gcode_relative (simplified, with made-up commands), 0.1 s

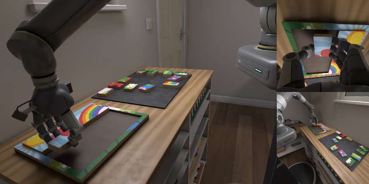R 730 161 75, 3 -15 -99, 89 -44 10, 48, tips 0 -38 175, 30 33 178, 0 34 178, -30 34 178. Base. Camera 448 625 385, 10 -93 -36, -99 -7 -8

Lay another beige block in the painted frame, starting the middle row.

G91 G1 X0.4 Y0.3 Z-0.8 A0.1 B0.2 C-0.1 S33.5
